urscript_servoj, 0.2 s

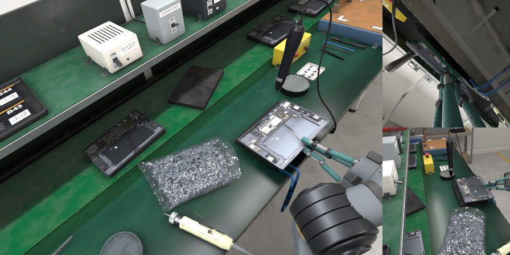R joints 58 63 68 121 34 101 -129, 300 -397 794, 100 -9 -4, -4 1 -100, 13. Torso joints 590. Camera 156 112 1419, 55 -39 -74, -69 -71 -13
servoj([1.0042, 1.0933, 1.1909, 2.1113, 0.5981, 1.7574, -2.2585])
rq_move(229)
set_torso([0.590])

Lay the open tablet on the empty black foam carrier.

servoj([1.0031, 1.1032, 1.1838, 2.1347, 0.5806, 1.7654, -2.2744])
rq_move(255)
